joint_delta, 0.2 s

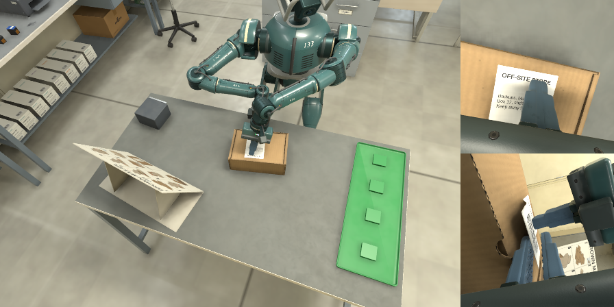R joints 82 38 -101 130 -9 -88 8, 513 -95 103, 99 7 -10, 10 1 99, 12. L joints 109 -9 -112 46 115 -68 57, 602 -93 98, 28 -17 -94, 7 -98 20, 0. Torso joints 254. Base. Camera 1233 69 1059, -52 -21 -83, -24 97 -9

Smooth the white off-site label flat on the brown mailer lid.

R498502498514496487499501 L512494486493525496492500
